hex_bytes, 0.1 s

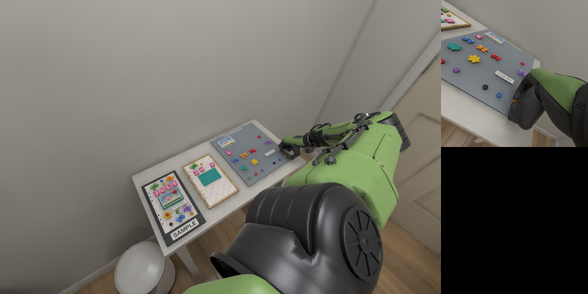R 304 678 552, -7 99 -7, -58 2 82, 1, tips 17 34 106, 19 57 108, 6 43 68, -10 40 60. Base. Head -51 48. Camera 683, 0 75 67, 100 0 0

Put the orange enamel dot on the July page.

8027FC7F980C80C805FFF80080080080080080080080080080080D7F9800800800800800
